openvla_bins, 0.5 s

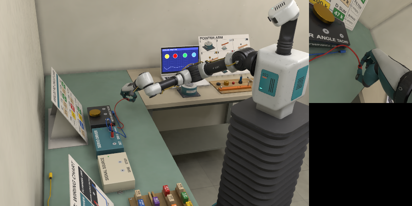R -149 -16 1954, -1 70 71, -85 -38 36, 3, tips 18 33 107, 19 57 108, 7 45 63, -10 43 56, -22 42 51. Base. Camera 977, 4 -89 -46

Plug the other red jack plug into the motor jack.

103 144 66 47 129 189 1 128 128 128 128 128 128 128 128 128 128 128 128 128 128 128 128 128 128
